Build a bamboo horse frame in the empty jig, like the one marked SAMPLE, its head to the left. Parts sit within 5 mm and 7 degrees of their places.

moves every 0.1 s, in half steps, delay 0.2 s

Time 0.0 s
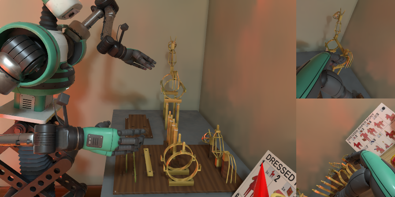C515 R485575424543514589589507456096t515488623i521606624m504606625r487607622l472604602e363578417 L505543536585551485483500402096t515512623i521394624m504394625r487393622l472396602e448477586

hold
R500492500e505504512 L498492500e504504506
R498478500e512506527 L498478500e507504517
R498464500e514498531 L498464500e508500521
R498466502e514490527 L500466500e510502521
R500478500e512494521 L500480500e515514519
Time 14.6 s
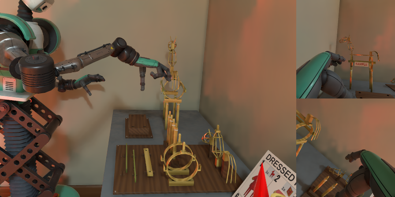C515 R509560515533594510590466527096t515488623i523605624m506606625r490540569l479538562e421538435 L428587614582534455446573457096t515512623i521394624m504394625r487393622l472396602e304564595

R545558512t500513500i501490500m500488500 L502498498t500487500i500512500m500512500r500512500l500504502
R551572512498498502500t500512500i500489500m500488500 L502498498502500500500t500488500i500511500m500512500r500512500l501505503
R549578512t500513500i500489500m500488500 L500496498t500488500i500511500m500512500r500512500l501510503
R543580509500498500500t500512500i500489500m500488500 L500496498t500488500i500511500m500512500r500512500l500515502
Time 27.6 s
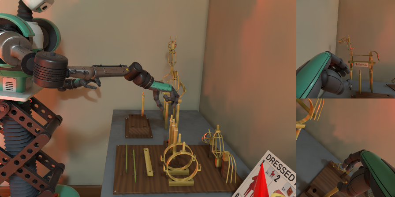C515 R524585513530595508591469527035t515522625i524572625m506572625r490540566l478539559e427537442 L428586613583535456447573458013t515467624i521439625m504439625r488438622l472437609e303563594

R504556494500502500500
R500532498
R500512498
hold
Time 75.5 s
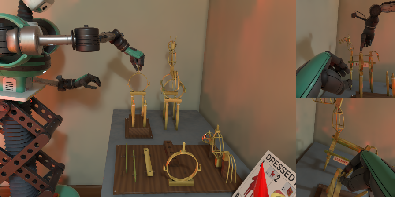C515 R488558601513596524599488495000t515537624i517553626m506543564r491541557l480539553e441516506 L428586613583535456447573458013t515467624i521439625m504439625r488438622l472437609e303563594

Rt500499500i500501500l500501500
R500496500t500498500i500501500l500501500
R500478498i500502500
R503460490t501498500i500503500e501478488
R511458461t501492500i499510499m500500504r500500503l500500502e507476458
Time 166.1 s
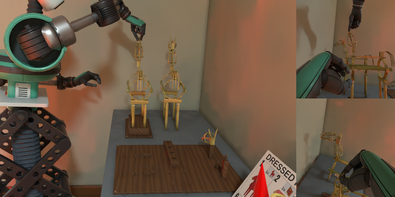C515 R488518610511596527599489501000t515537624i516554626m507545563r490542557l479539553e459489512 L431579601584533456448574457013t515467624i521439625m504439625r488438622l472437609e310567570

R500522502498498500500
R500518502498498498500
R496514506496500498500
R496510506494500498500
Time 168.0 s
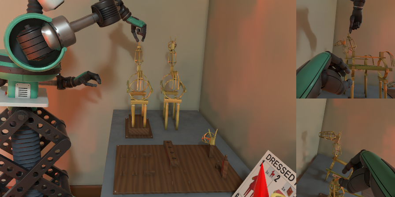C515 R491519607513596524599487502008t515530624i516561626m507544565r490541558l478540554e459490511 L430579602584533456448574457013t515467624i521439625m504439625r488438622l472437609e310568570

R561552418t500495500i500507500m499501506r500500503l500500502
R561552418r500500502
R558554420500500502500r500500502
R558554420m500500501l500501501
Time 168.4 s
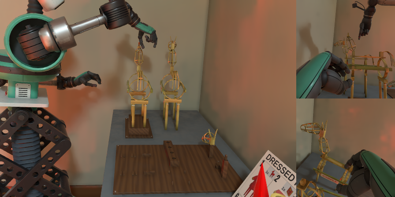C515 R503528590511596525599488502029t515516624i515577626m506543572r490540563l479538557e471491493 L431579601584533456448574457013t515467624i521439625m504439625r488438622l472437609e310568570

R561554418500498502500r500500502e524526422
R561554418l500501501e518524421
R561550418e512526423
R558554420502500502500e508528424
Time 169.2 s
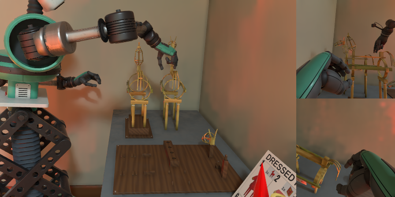C515 R527550557509596526599490503029t515516624i515578625m506544574r491540566l478539559e479503461 L431579601584533456448574457013t515467624i521439625m504439625r488438622l472437609e310568570

R559552418e490526443
R559554418502500500500e488522447
R561552418e488520453
R559554418502500502500
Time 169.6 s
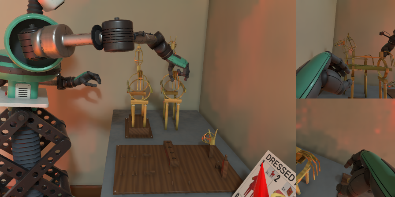C515 R539561541508596527599491505029t515516624i515578625m506544574r491540566l478539559e478510448 L431579601584533456448574457013t515467624i521439625m504439625r488438622l472437609e310568570

R559552418
R558552420
R560552420500498500500
R558554420e493516485
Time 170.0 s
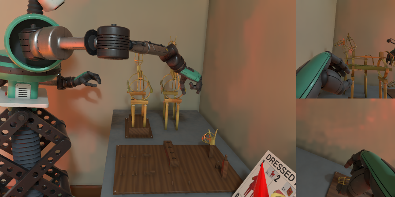C515 R551572524506596528600492505029t515516624i515578625m506544574r491540566l478539559e476515439 L431579601584533456448574457013t515467624i521439625m504439625r488438622l472437609e310568570

R554558424502500500500
R550560432502500500500
R541570441
R536572453
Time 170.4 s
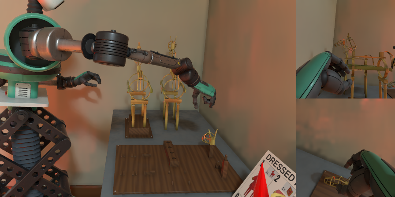C515 R562584509505596529600493506029t515516624i515578625m506544574r491540566l478539559e474519436 L431579601584533456448574457013t515467624i521439625m504439625r488438622l472437609e310567570

R527576466500500500500
R520576475
R513574485
R509572489e504530526
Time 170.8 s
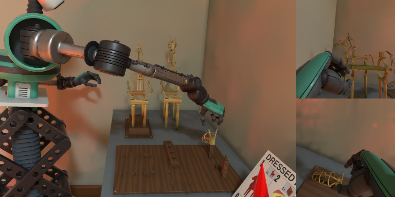C515 R569599500504596529600494506029t515516624i515578625m506544574r491540566l478539559e475526439 L431579601584533456448574457013t515467624i521439625m504439625r488438622l472437609e310567570

R504566494e506526529
R502554498
R500532500
hold
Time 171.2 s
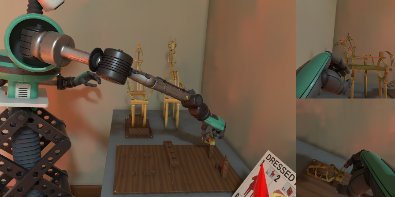C515 R570614498504596529600494506029t515516624i515578625m506544574r491540566l478539559e476533444 L431579601584533456448574457013t515467624i521439625m504439625r488438622l472437609e310568570

hold
hold
hold
hold
R500500502
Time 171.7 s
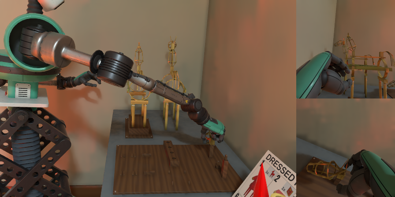C515 R570616498505596529600493506029t515516624i515578625m506544574r491540566l478539559e476535446 L431579601584533456448574457013t515467624i521439625m504439625r488438622l472437609e310568570

R502498502
hold
hold
hold
R500500504t500505500i500495500
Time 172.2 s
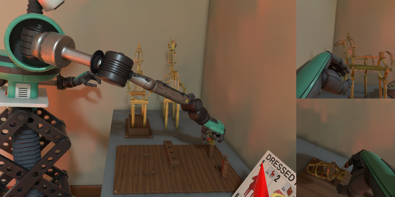C515 R571616498505596529600493506029t515516624i515578625m506544574r491540566l478539559e476535446 L431579601584533456448574457013t515467624i521439625m504439625r488438622l472437609e310568570

R500500506
R500500506502498498500t500505500i500495500
Rt500504500i500495500
R500500500500500500500t500504500i500495500
Rt500504500i500495500
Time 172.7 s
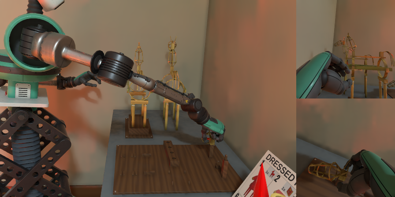C515 R571616499505595530599493507021t515522625i515572625m506544574r491540566l478539559e476535447 L431579601584533456448574457013t515467624i521439625m504439625r488438622l472437609e310568570

Rt500505500i500495500
Rt500505500i500495500
Rt500505500i500495500
Rt500505500i500495500
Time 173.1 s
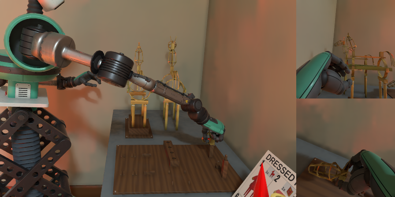C515 R571616499505595529600493507013t515527625i516566626m506544574r491540566l478539559e476535447 L431579601584533456448574457013t515467624i521439625m504439625r488438622l472437609e310568570

Rt499505500i500494500
Rt499505500i500494500
Rt500503499i500496499
Rt501509497i501491496m500500498r500501498l501500499
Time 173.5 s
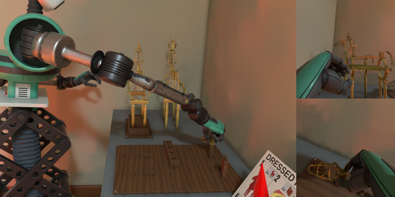C515 R571616499505595529600493507006t515531625i515562626m506544574r491540566l478539559e476535447 L431579601584533456448574457013t515467624i521439625m504439625r488438622l472437609e310568570

Rt502514495i503486494m500500497r500500497l501500497
R500496500t502515495m500500497
R500482500i502486495m500500497r500500497l501500497
R500466500m500500497r500500497
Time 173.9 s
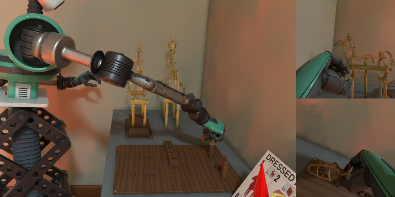C515 R571616499505596529600493507004t515532624i516560625m506544572r491540564l479539557e476535447 L431579601584533456448574457013t515467624i521439625m504439625r488438622l472437609e310568570

R498456500m500500497l500500498
R498458500m500500497r499500497l500500498
R500472498
Rm500500497r500501497l500501498
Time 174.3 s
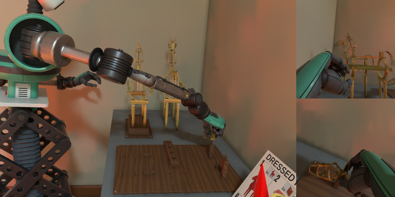C515 R571610499505596529600493506004t515533624i516560625m506544568r491540561l479539554e476532444 L431579601584533456448574457013t515467624i521439625m504439625r488438622l472437609e310568570

hold
Rm500500497r500501498
Rl501499501
hold
hold
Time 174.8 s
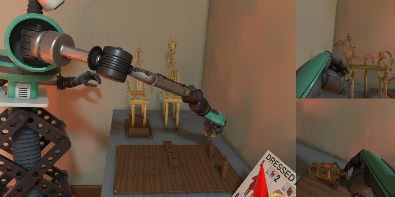C515 R571607499505596529600493507004t515533624i516560625m506544564r490541557l479540552e476531443 L431579601584533456448574457013t515467624i521439625m504439625r488438622l472437609e310568570

Rl501499501
hold
Rl501499501
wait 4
R500476500
R498450500
R498422500
R498408502e494458475
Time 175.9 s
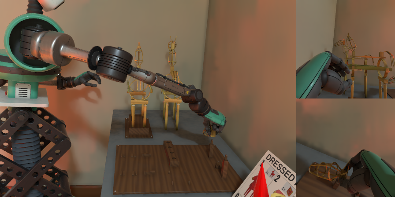C515 R571606499505596529600493507004t515533624i516560625m506544564r490541557l480538554e476530442 L431579601584533456448574457013t515467624i521439625m504439625r488438622l472437609e310568570

R498394502e492454475
R498388500e494456479
R498386500e493460483
R498386502e495460490
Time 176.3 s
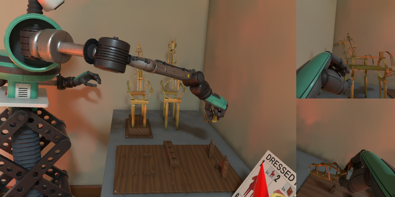C515 R571588499505595529600493506004t515533624i516560625m506544564r490541557l480538554e475522437 L431579601584533456448574457013t515467624i521439625m504439625r488438622l472437609e310568570

R493386509
R487390517
R473398534502498502500
R462408547
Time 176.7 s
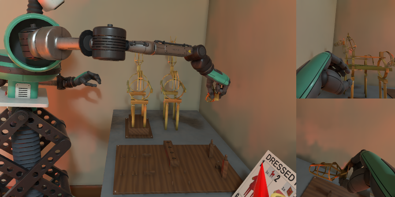C515 R570565499505596529600493506004t515533624i516560625m506544564r490541557l480538554e473514434 L431579601584533456448574457013t515467624i521439625m504439625r488438622l472437609e310568570

R451422566e501468510
R444440576e501466514
R439456584500502500500
R437462587
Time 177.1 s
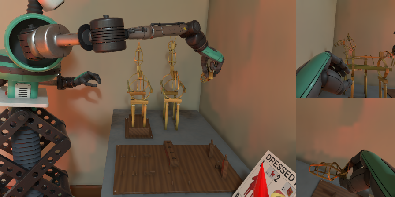C515 R564546509505595530600493507004t515533624i516560625m506544564r490541557l480538554e473508435 L431579601584533456448574457013t515467624i521439625m504439625r488438622l472437609e310568570

R435470589502500502500
R435468589e509472539
R435468589
R435468589
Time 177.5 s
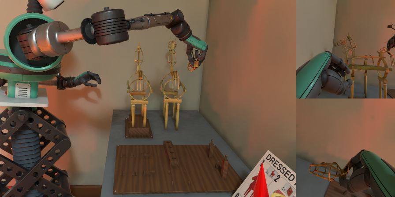C515 R551538526505595530600493506004t515533624i516560625m506544564r490541557l480538554e474503440 L431579601584533456448574457013t515467624i521439625m504439625r488438622l472437609e310567570

R435468587500502502500
R435468587
R435466589e501468562
R435468589e499468568
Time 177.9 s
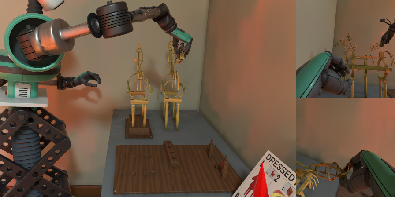C515 R538531544505595530600493505004t515533624i516560625m506544564r490541557l480538554e476498449 L431579601584533456448574457013t515467624i521439625m504439625r488438622l472437609e310567570

R435468587502500502500e495468568
R433468587
R435468587
R433470589
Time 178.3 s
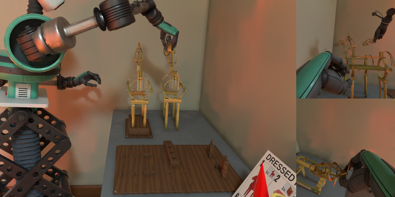C515 R524525562504595531600494505004t515533624i516560625m506544564r490541557l480538554e476492463 L431579601584533456448574457013t515467624i521439625m504439625r488438622l472437609e310568570

R435468589
R435468587502502500500e471476584
R435468587e463476583
R433468587e459482587
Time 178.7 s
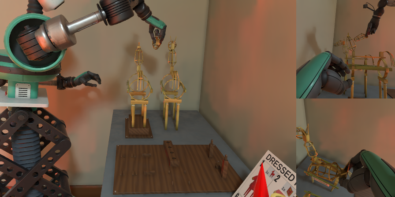C515 R511519580504595531600495504004t515533624i516560625m506544564r490541557l480538554e473487479 L431579601584533456448574457013t515467624i521439625m504439625r488438622l472437609e310568570

R433468587e453488589
R435472585502500500500e447490586
R444492576
R455514561
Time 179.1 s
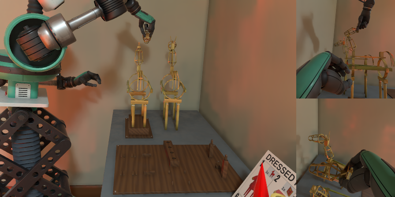C515 R498512598504595532600495503004t515533624i516560625m506544564r490541557l480538554e465483497 L431579601584533456448574457013t515467624i521439625m504439625r488438622l472437609e310568570

R475534536
R491540515
R500528502
R500512498 L500498498
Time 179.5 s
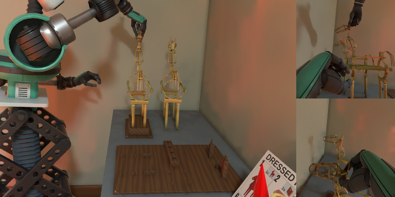C515 R488514611504595532600495503004t515533624i516560625m506544564r490541557l480538554e457485510 L431579602584533456448574457013t515467624i521439625m504439625r488438622l472437609e310568570

hold
hold
hold
hold
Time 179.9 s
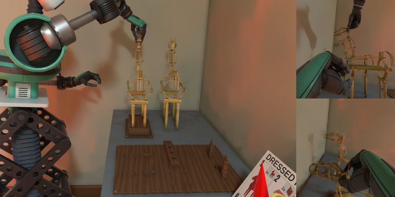C515 R488518611504594533600495503004t515533624i516560625m506544564r490541557l480538554e459486509 L431579601584533456448574457013t515467624i521439625m504439625r488438622l472437609e310567570

hold
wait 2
R500504498
R500510498500498500500
R502514498
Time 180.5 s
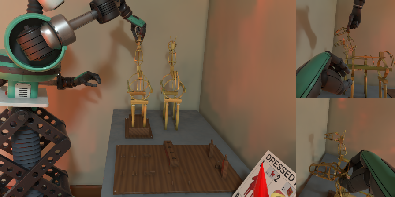C515 R488518611504594533600495503004t515533624i516560625m506544564r490541557l480538554e459486509 L431579601584533456448574457013t515467624i521439625m504439625r488438622l472437609e310567570

R502514498500498500500
R500518498
R500522498
R500520498498500500500e508514501
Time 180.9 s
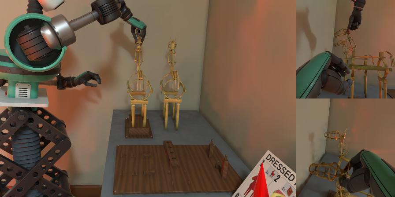C515 R488520611504594533600495505004t515533624i516560625m506544564r490541557l480538554e460487508 L431579601584533456448574457013t515467624i521439625m504439625r488438622l472437609e310567570

R500516500496500500500e505520508
R500508502e501514508
R500504502e500504504
hold
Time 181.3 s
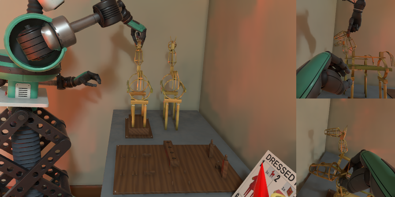C515 R488524611504595531600495505004t515533624i516560625m506544564r490541557l480538554e461490509 L431579601584533456448574457013t515467624i521439625m504439625r488438622l472437609e310567570

hold
hold
Rt501511496i502489496l500500501
Rt501504499i501496499l500500501
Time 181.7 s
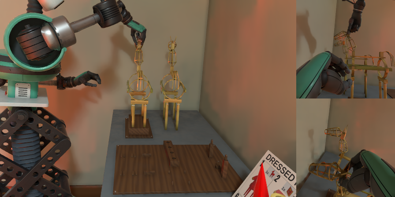C515 R488524611504595531600495505004t516532624i516560625m506544564r490541557l479538554e461490509 L431579601584533456448574457013t515467624i521439625m504439625r488438622l472437609e310567570

Rt500499500i500501500l501500500
Rt500499500l501500500
Rt500499500i500502500
Rt500498500i500502500
Rt500495500i500505500m500500501r500500501l500500501
Rt499490500i499510500m500500502r500498503l500500503
Rt499488500i499513500m500499507r500499506
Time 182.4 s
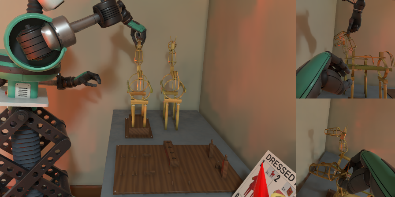C515 R488524611504595531600495505008t516530624i516563625m506544564r490541557l480538554e461490509 L431579601584533456448574457013t515467624i521439625m504439625r488438622l472437609e310567570

Rt500491500m500499507
Rm500500506l500500501
Rm500500504r500500502l500500501
Rr500500502
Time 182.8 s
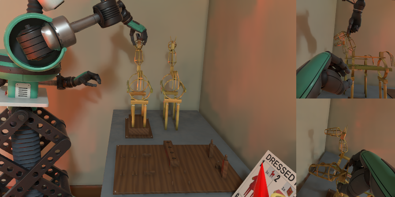C515 R488524611504595531600495505026t515518624i515576625m506543570r490540563l479538557e461490509 L431579601584533456448574457013t515467624i521439625m504439625r488438622l472437609e310567570

Rl500501501
R500500498r500501502
R501496486l500501501
R502490470
R503484460l500500501
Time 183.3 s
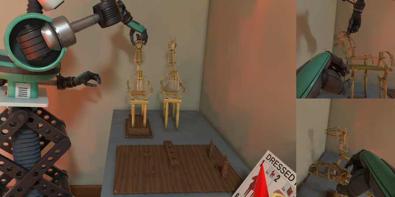C515 R488525611504595531600495505029t515516624i515577625m506543574r490540565l479539558e461490509 L431579601584533456448574457013t515467624i521439625m504439625r488438622l472437609e310567570

R503484460
R495480465498498498500
R484472471498494496500
R475460466499490492500
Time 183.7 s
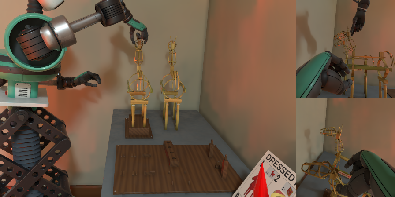C515 R489522604504595531600494505029t515516624i515577625m506543574r491541566l478539559e465489502 L431579601584533456448574457013t515467624i521439625m504439625r488438622l472437609e310567570

R465450455499488490500e504466454
R460442447497488486500
R456436442497486486500
R458436445497486486500
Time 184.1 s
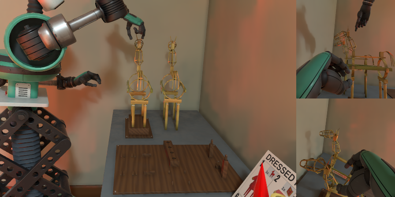C515 R484515597507595531599489511029t515516624i515577625m506543574r491541566l478539559e467484494 L431579601584533456448574457013t515467624i521439625m504439625r488438622l472437609e310567570

R460442451497488488500
R467454459497490490500
R474464470497492492500
R487480483498494496500
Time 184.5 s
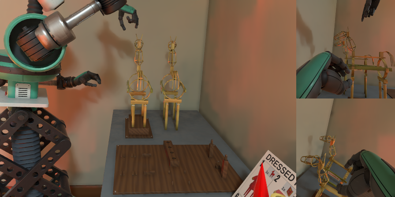C515 R476502586514594531596479520029t515516624i515577625m506543574r491541566l478539559e466477484 L431579601584533456448574457013t515467624i521439625m504439625r488438622l472437609e310568570

R496492494e497492490
hold
hold
hold
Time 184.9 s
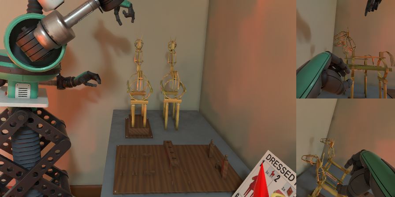C515 R473497582516594530594476524029t515516624i515577625m506543574r491541566l478539559e466475480 L431579601584533456448574457013t515467624i521439625m504439625r488438622l472437609e310567570

hold
hold
hold
hold
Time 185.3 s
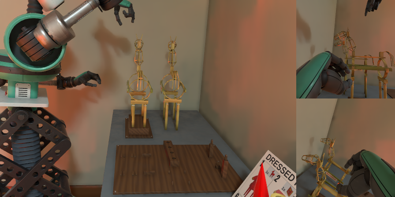C515 R473497582516594530594476524029t515516624i515577625m506543574r491541566l478539559e465475480 L431579601584533456448574457013t515467624i521439625m504439625r488438622l472437609e310567570

hold
hold
hold
hold
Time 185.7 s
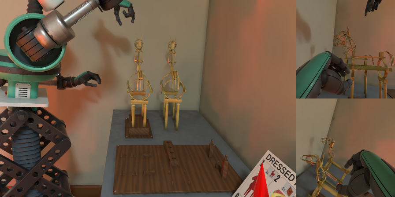C515 R473497582516594530594476524029t515516624i515577625m506543574r491541566l478539559e465475480 L431579601584533456448574457013t515467624i521439625m504439625r488438622l472437609e310567570

done
